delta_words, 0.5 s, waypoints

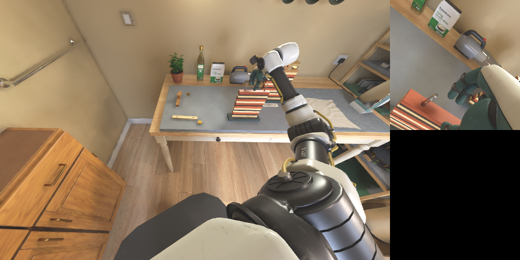R 326 392 635, 0 100 1, 0 -1 100, 34, tips 15 22 124, 24 71 125, 6 72 125, -10 40 66, -21 39 59. Base. Head -29 49. Camera 666, 1 78 63, 100 -2 0

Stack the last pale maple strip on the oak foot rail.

R left 36 up 50 away 3 cw 1 open 1t500500500m500500500r500500500l500500500 B500500500
